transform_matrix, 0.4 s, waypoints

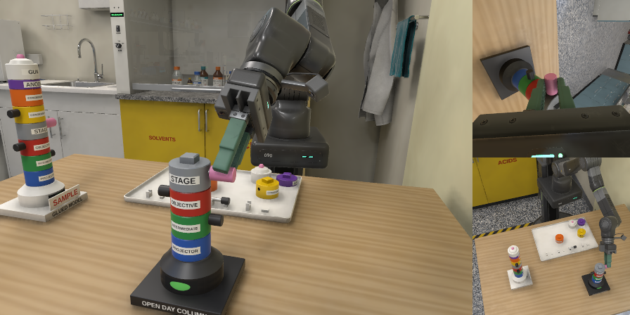R 845 -132 189, 61 -28 -74, 74 -12 66, 19. Base. Camera 1275 -80 331, -95 -8 -28, -9 100 1
matrix: 0.273 0.743 0.611 0.845 0.953 -0.121 -0.277 -0.132 -0.132 0.658 -0.741 0.189; gripper: 0.019
base: 0.000 0.000 0.000

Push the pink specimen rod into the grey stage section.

matrix: 0.273 0.744 0.611 0.845 0.953 -0.122 -0.277 -0.136 -0.132 0.658 -0.742 0.189; gripper: 0.018
